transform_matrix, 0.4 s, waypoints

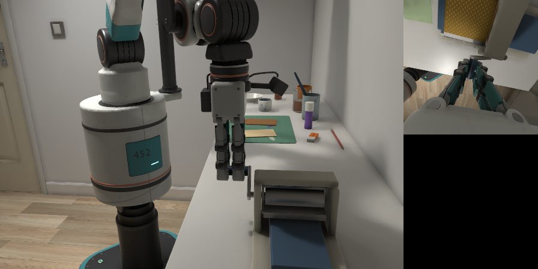R 676 -79 108, -1 1 -100, 71 -71 -1, 18. Camera 1110 -440 361, -78 54 -32, 58 81 -4
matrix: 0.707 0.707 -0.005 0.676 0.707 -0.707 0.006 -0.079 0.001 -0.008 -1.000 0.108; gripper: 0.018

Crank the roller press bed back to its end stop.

matrix: 0.713 0.701 0.005 0.690 0.701 -0.713 -0.004 -0.091 0.001 0.007 -1.000 0.126; gripper: 0.011
